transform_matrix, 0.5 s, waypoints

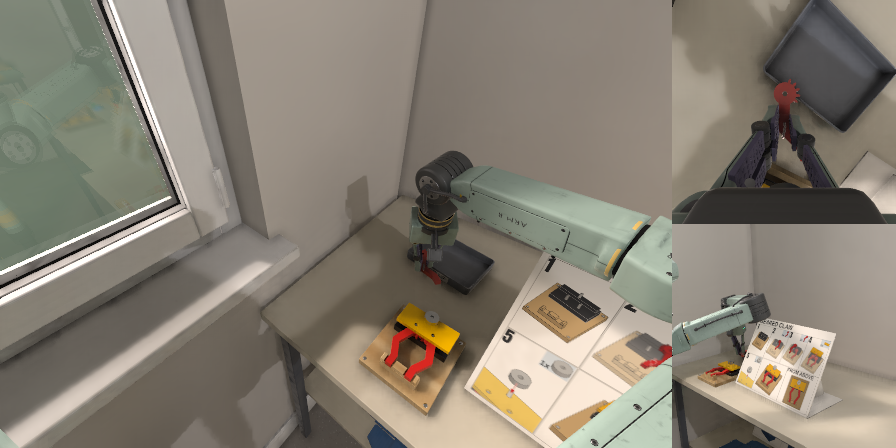R 749 89 72, 22 1 -98, 31 -95 6, 12. Base. Camera 231 39 570, 68 36 -64, 47 -89 0
matrix: 0.927 0.307 0.216 0.749 0.312 -0.950 0.012 0.089 0.209 0.056 -0.976 0.072; gripper: 0.012
base: 0.000 0.000 0.000

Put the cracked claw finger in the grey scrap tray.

matrix: 0.981 0.191 0.046 0.853 0.196 -0.942 -0.274 0.062 -0.009 0.277 -0.961 0.079; gripper: 0.000
